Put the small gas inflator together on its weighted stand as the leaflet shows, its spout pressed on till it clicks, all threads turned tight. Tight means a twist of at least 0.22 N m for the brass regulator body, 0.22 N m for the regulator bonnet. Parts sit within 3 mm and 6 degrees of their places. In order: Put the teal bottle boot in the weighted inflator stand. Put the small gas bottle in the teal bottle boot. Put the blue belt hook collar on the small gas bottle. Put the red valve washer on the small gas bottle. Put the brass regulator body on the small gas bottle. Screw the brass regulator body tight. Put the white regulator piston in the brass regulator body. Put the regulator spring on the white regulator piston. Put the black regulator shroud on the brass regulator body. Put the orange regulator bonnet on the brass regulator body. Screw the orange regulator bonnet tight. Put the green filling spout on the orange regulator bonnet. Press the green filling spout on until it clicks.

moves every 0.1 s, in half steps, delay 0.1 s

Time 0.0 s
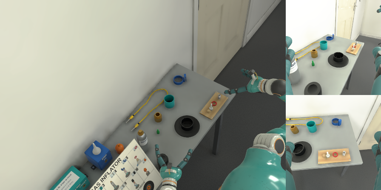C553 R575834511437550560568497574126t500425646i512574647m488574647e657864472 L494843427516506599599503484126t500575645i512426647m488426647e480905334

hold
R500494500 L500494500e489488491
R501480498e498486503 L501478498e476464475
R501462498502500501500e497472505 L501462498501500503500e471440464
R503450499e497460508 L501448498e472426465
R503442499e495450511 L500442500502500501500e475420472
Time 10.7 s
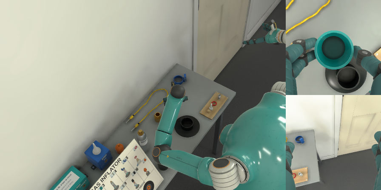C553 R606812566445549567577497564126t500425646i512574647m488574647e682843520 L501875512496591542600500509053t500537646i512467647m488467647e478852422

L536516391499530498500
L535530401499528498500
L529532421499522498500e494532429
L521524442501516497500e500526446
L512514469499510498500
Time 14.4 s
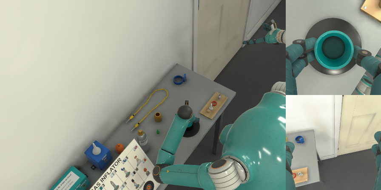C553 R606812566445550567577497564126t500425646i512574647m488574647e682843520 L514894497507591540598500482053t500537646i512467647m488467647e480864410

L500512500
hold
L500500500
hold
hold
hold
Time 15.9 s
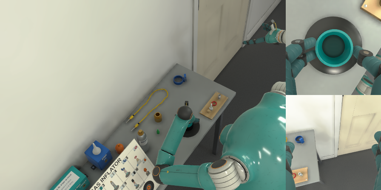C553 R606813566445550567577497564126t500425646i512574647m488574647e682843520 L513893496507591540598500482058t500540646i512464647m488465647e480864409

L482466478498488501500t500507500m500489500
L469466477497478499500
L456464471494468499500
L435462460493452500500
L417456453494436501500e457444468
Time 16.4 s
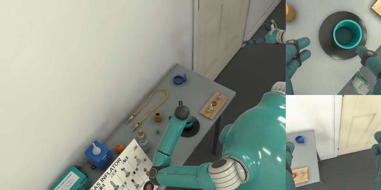C553 R606812566445550567577497564126t500425646i512574647m488574647e682843520 L505883489499592539600500502076t500547646i512454647m488454647e476860406

L407450449496428500500e440408460
L406444447497426499500e446398458
L406442447495426496500e456394459
L411438451495428496500e465394463
L414438452497428495500e473392465
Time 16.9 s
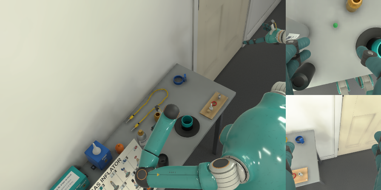C553 R606812566445549568577497564126t500425646i512574647m488574647e682843520 L477867473477594525572500569076t500548646i512454647m488454647e461832394

L418438454497432495500e482398464
L432448462496444498500e492422476
L451462474498458501500e499454487
L475484487500478500500
L491494496
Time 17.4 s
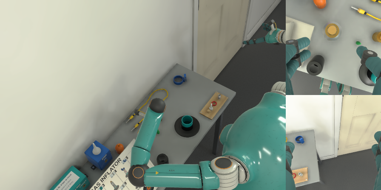C553 R606812566445549568577497564126t500425646i512574647m488574647e682843520 L462856464471595512535499594076t500548646i512454647m488454647e459815388

hold
hold
L495522503t500496500i500504500m500504500
L487544506t500495500
L483558506i500505500m500504500
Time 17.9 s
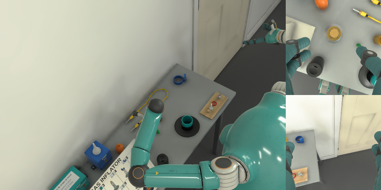C553 R606812566445550568577497564126t500425646i512574647m488574647e682843520 L461859465471595511535499594073t500546646i512456647m488455647e459816388

L481558507t500496500i500505500m500505500
L483558506t500496500i500505500m500505500
L483556506t500496500i500505500m500505500
L485550507t500495500i500505500m500505500
L489542505t500495500i500505500m500505500
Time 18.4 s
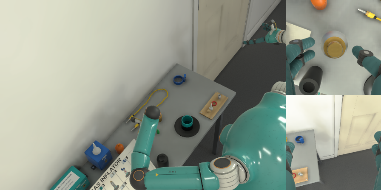C553 R606812566445550567577497564126t500425646i512574647m488574647e682843520 L455875467471595511535499594059t500539646i512463647m488462647e460825388

L492524503t500495500i500505500m500505500
Lt500495500i500505500m500505500
Lt500495500i500506500m500505500
Lt500494500i500506500m500506500
Lt500494500i500506500m500506500
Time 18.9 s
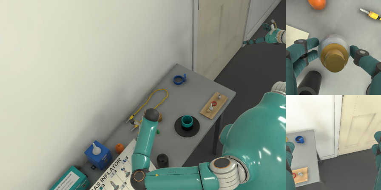C553 R606812566445550568577497564126t500425646i512574647m488574647e682843520 L454878467471595512535499594046t500532646i512470647m488469647e460826387

Lt500500499i500506500m500506500
Lt500496499i500503499m500502499
Lt500489497i500506498m500506498
Lt500482495i500510497m500510497
Lt500480495i500512497m500512497
L500496500t500482495i500513497m500513497
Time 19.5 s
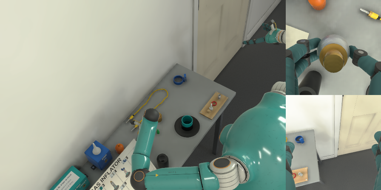C553 R606812566445550567577497564126t500425646i512574647m488574647e682843520 L454878467471595512535499594040t500530645i512473647m488472647e460826387

L503478501i500513496
L508458502500504500500
L525456506500514500500i500514496
L544464510501526502500
L573470519503542501500
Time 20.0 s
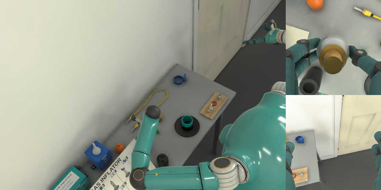C553 R606812566445550568577497564126t500425646i512574647m488574647e682843520 L460870468472595515544499590040t500529645i512473647m488472647e460823388

L595472524504556502500
L608476527504562502500
L614474528502566503500
L614472528498568501500
L612470529496566500500
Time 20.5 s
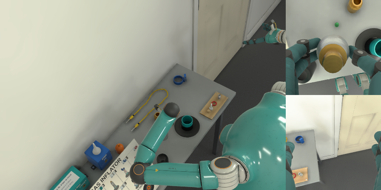C553 R606812566445550568577497564126t500425646i512574647m488574647e682843520 L488864475483594530586500551040t500529645i512473647m488472647e460821396

L609468529494564499500
L603468526494562499500
L582474522497550499500
L559482515499536498500
L530490507499518498500
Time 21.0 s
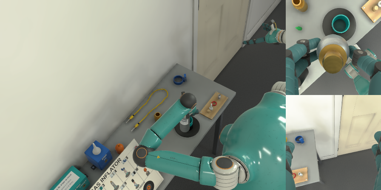C553 R606813566445550568577497564126t500425646i512574647m488574647e682843520 L512857482497595531600501506040t500529645i512473647m488472647e463818410

L511494503499506498500
hold
hold
L500500519
L500502538
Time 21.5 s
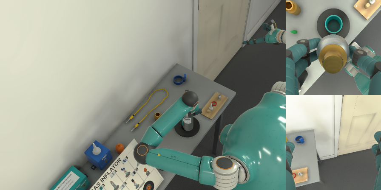C553 R606812566445550568577497564126t500425646i512574647m488574647e682843520 L514857484500595531600500501040t500529645i512473647m488472647e465818414

L501504547
L500504545
L499504540
L499504536
L500510523
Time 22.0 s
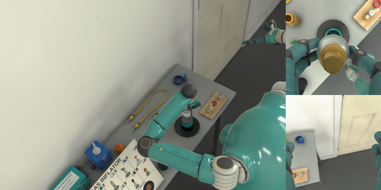C553 R606812566445550568577497564126t500425646i512574647m488574647e682843520 L514858495500595531600500500040t500529645i512473647m488472647e468819422

L500516512
hold
hold
L500498500
L500498500
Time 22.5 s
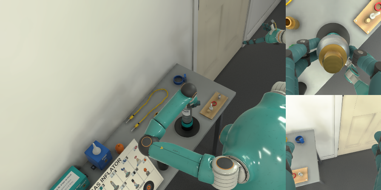C553 R606812566445550567577497564126t500425646i512574647m488574647e682843520 L514861497500595531600500500040t500529645i512473647m488472647e469820423

hold
L502498499
L502500499
L500504500
L500508500
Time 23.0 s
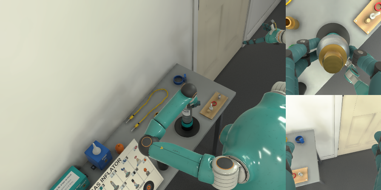C553 R606812566445550567577497564126t500425646i512574647m488574647e682843520 L514861497500595531600500501040t500529645i512473647m488472647e469820423

L500510500
L501508497
L499508498
L500510500
L500510500
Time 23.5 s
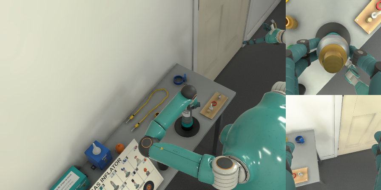C553 R606812566445550567577497564126t500425646i512574647m488574647e682843520 L514865497500595531600500501040t500529645i512473647m488472647e469822422

L500508500
L500508500
L500510500
L500510500
L500508500
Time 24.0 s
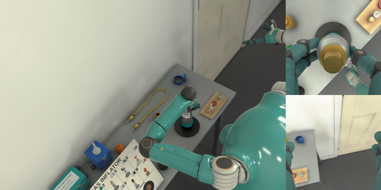C553 R606813566445550567577497564126t500425646i512574647m488574647e682843520 L514868497500595531600500501040t500529645i512473647m488472647e469824422

L502508499
L502510499
L500510500
L499508498
L499508498
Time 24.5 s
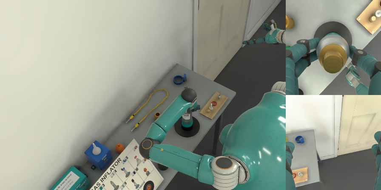C553 R606813566445550567577497564126t500425646i512574647m488574647e682843520 L514871497500595531600500500040t500529645i512473647m488472647e469826422

L500510500
L500510500
L500508500
L500508500
L500508500
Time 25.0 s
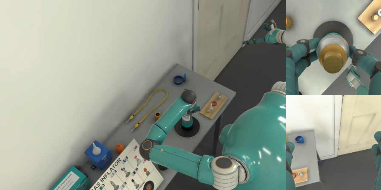C553 R606812566445550567577497564126t500425646i512574647m488574647e682843520 L514874497500595531600500501040t500529645i512473647m488472647e469827421

L502510499
L502508499
hold
L499498498
hold
L500498500
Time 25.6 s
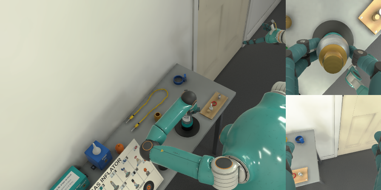C553 R606813566445550567577497564126t500425646i512574647m488574647e682843520 L514875497500595531600500500040t500529645i512473647m488472647e469828421

hold
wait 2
R475514509486502511500t500507500i500493500m500493500 L500500500t500491498i500508498m500508498
R445528518469504522500t500512500i500488500m500488500 L500500500498502501500t500499500i500501500m500501500
R418540527453508531500t500511500i500489500m500489500 Lt500501500i500499500m500499500
R404548531443510537500t500509499i500490499m500490499 L500498500t500502500i500497500m500497500
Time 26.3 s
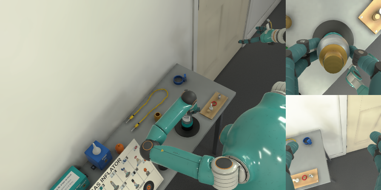C553 R596818570440554559577521560110t500436646i512563647m488563647e679841524 L514875497500595530600501500042t500531646i512472647m488471647e469828422

R396554534439512538500t500507500i500489500m500489500 L500484496t500503500i500496500m500496500
R396554534438512536500t500506500i500491500m500491500 L500468488t500507500i500492500m500493500
R397556531436514533500t500506500i500495500m500495500 L500460486t500508500i500490500m500491500
R396560529434516529500t500501500i500499500m500499500 L500458486i500492500
R397562524435522524500t500505501i500492500m500492500 L500460488i500496500
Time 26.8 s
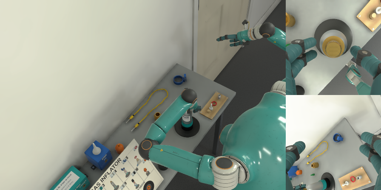C553 R570832577428560535569567527090t500445646i512552647m488552647e671839534 L514868495499595530600501500058t500538646i512463647m488463647e468825421

R398566518435526517500t500499500i500499500m500499500e443492545 L497460488500498500500
R400570510436530511500t500504500i500497500m500497500e431496545 L496460486
R402574504436534507500t500502499i500503500m500503500e423506543 L491462485500498500500
R406576504438538503500e417516537 L482462483502496499500
R409580502438542498500e407534529 L472464477502492499500
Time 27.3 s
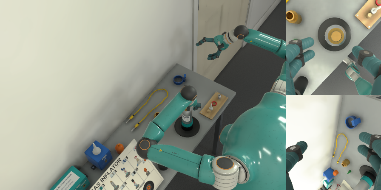C553 R540854580429568515558570459085t500448646i512550647m488550647e649838548 L512857490499595531600500502062t500540646i512461647m488461647e466818418

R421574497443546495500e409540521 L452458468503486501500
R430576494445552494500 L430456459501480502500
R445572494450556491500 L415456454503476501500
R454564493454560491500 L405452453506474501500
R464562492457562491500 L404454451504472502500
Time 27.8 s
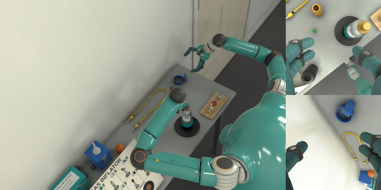C553 R523874579439579511528534410086t500448645i512551647m488551647e627848551 L493845480492594533598501521062t500540646i512461647m488461647e460812400

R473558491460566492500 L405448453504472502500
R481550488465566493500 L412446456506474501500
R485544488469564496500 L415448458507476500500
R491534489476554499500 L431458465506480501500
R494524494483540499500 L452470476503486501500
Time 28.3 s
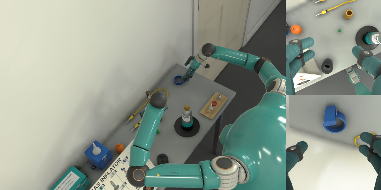C553 R518887576451586515477505403086t500448645i512551647m488551647e618855549 L471832469484592535591500541062t500540646i512461647m488461647e459806384

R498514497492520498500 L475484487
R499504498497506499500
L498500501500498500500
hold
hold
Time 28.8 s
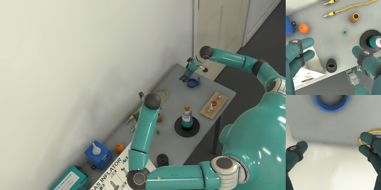C553 R518889575453587517465499406086t500448645i512551647m488551647e615858547 L466829467482592535589500546062t500540646i512461647m488461647e460805380

R524500492
R548502482e549508491
R569502474
R576502472
R567502475
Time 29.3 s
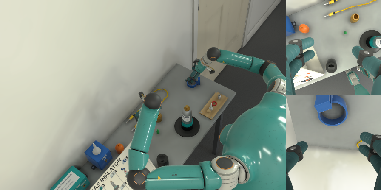C553 R529889571453587517464500407086t500448645i512551647m488551647e624859546 L466829467482592535589500546062t500540646i512461647m488461647e460804380

R547500481
R524500490 L500500500
R508500497
hold
hold
R489524505t500506500i500496500m500496500
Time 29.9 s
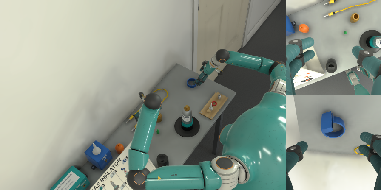C553 R538889568453587517464499407086t500448645i512551647m488551647e636858544 L466830467482592535589500546062t500540646i512461647m488461647e460804380

R476546510
R470556512i500496500m500496500
R468556513i500496500m500496500
R471552511i500496500m500496500
R479542508t500501500i500495500m500495500
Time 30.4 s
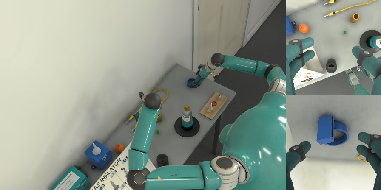C553 R532900570453587517465499406076t500454645i512547647m488547647e631863542 L466830467482592535589500546062t500540646i512461647m488461647e460804380

R488524503t500502500i500495500m500495500
Rt500503500i500495500m500495500
Rt500505500i500495500m500495500
Rt500505500i500495500m500495500
Rt500505500i500495500m500495500
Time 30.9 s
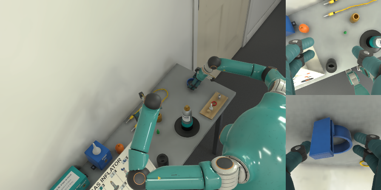C553 R529906571453587517465499406065t500458645i512540647m488539647e628865541 L466829467482592535589500546062t500540646i512461647m488461647e460804380

Rt500505500i500495500m500495500
Rt500505500i500495500m500495500
Rt500505500i500495500m500495500
Rt500499500i500495500m500500499
Rt500503499i500498499m500498499
Rt500507499i500496499m500495499
Rt500509499
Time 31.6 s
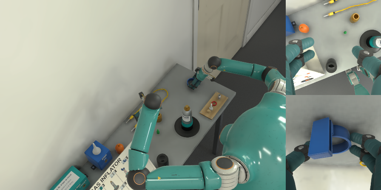C553 R529906571453587517465499406056t500461646i512534647m488535646e628865541 L466830467482592535589500546062t500540646i512461647m488461647e460804380

R498496501i500495499
R500478500m500494499
R499458498
R497450492502496499500
R497448483501492497500
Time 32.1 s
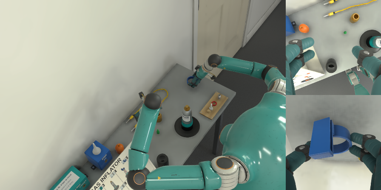C553 R528899570453587517466500406054t500463645i512535646m488534646e627863543 L466829467482592535589500546062t500540646i512461647m488461647e460804380

R495436470500486496500
R492424456500482496500
R489410444500476496500
R488400435498472497500
R488396432498470497500
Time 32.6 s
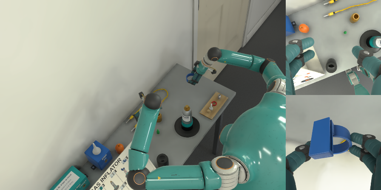C553 R526877558454588508483501401054t500463645i512535646m488534646e622854549 L466830467482592535589500546062t500540646i512461647m488461647e460804380

R488398432498468497500
R486398431498468497500
R486402428499468498500e448444523
R483416416497466499500e453440519
R482438403497466499500e457440515
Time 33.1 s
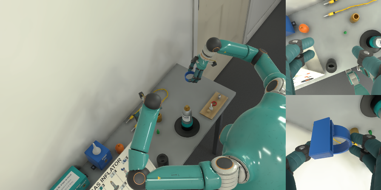C553 R522850537455589494514500401054t500463645i512535646m488534646e609840555 L466830467482592535589500546062t500540646i512461647m488461647e460805380

R480468392498466501500e455466504
R480498383498466504500
R479520382496468505500
R480528392498472504500
R484524413498478504500
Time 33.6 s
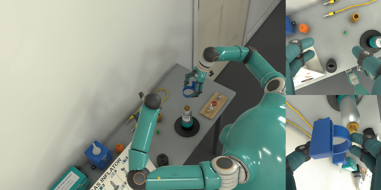C553 R517850507457588480542500409054t500463645i512535646m488534646e595839553 L466830467482592535589500546062t500540646i512461647m488461647e460804380

R488518435498484504500
R493510466
R498502489498496501500
hold
hold
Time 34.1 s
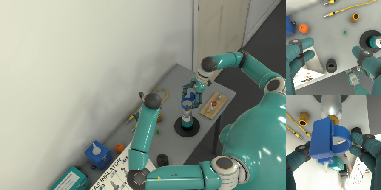C553 R515852498457587475549499413054t500463645i512535646m488534646e591841551 L466829467482592535589500546062t500540646i512461647m488461647e460804380

R498520501
R498540501502500499500
R500548500
R501546502501500502500
R500548500
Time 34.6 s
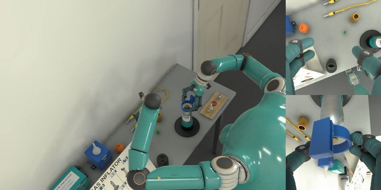C553 R515860498457587476549500413054t500463645i512535646m488534646e593845550 L466830467482592535589500546062t500540646i512461647m488461647e460804380

R500548500
R500546500
R500548500
R500548500
R500548500
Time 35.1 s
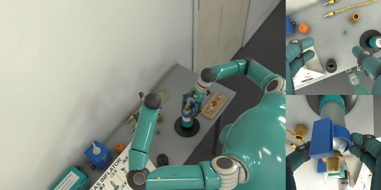C553 R515873498457587476549500413054t500463645i512535646m488534646e598852548 L466829467482592535589500546062t500540646i512461647m488461647e460804380

R500546500
R500546500
R500542500
R500534500
R501520502
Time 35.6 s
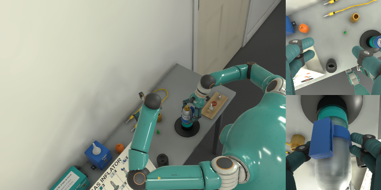C553 R515886498457587476549500413054t500463645i512535646m488534646e603859545 L466830467482592535589500546062t500540646i512461647m488461647e460804380

hold
R498500501
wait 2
R500500500
R502502499
R501506497
R500510500
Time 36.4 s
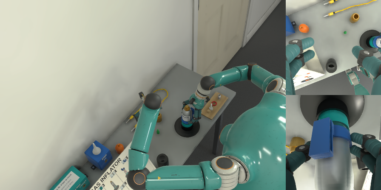C553 R515887498457587476549500413054t500463645i512535646m488534646e604860545 L466830467482592535589500546062t500540646i512461647m488461647e460804380

R500512500
R500512500
R500508500
R500500500
hold
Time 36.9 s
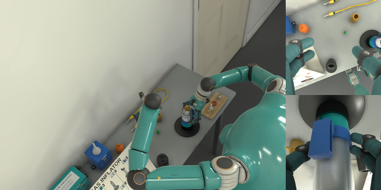C553 R515889498456587476549500413054t500463645i512535646m488534646e604861544 L466829467482592535589500546062t500540646i512461647m488461647e460804380

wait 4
Ri500495500m500495500
Rt500504500i500498501m500498501
Rt500495503i500505502m500505502
Rt500476503i500522503m500522503
Rt500467501i500535500m500536500
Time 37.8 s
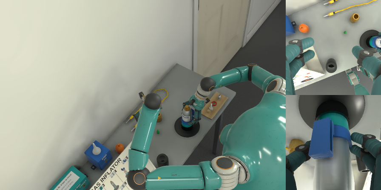C553 R515889498457587476549500413068t500456648i512541649m488541649e604861544 L466830467482592535589500546062t500540646i512461647m488461647e460804380

Rt500470498m500529499
hold
Rt500492498i500509498m500508498
hold
Rt500498499i500501499m500502499
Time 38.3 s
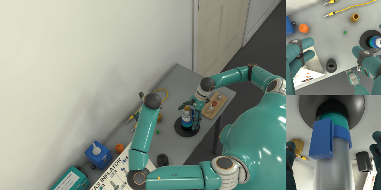C553 R515889498457587476549500413126t500425646i512573647m488572647e604861544 L466829467482592535589500546062t500540646i512461647m488461647e460804380

R508492505t500509499i500490499m500492499
R518480510t500512500i500488500m500489500
R526472515t500511499i500489499m500490499
R527470514t500509500i500488500m500490500
R526470515t500507500i500488500m500489500
